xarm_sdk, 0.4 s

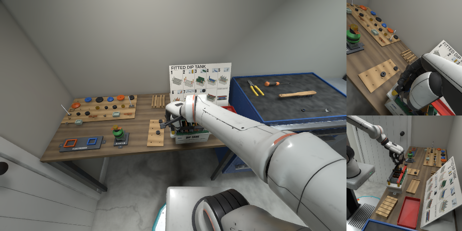R 441 155 151, 2 2 -100, 93 38 2, 9, tips 13 51 174, 35 85 178, 8 79 176, -14 61 79, -31 59 72. Base. Camera 20 156 710, 66 0 -75, 1 -100 0
arm.set_servo_cartesian([440.7, 155.4, 150.7, 178.7, -0.4, 112.1])
arm.set_gripper_position(57)
arm.move_thumb(13.1, 51.3, 174.2)
arm.move_index(35.2, 84.8, 178.0)
arm.move_middle(7.6, 78.5, 176.0)
arm.move_ring(-14.2, 60.8, 79.4)
arm.move_little(-31.0, 59.1, 72.3)
base.move(0.0, 0.0, 0.0)

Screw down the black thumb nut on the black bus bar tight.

arm.set_servo_cartesian([438.0, 158.4, 151.2, 179.2, -0.6, 112.1])
arm.set_gripper_position(79)
arm.move_thumb(14.5, 48.6, 174.4)
arm.move_index(34.6, 87.5, 178.3)
arm.move_middle(7.6, 79.7, 176.1)
arm.move_ring(-14.4, 61.2, 78.7)
arm.move_little(-30.2, 58.7, 72.9)
base.move(0.2, 0.1, 0.0)
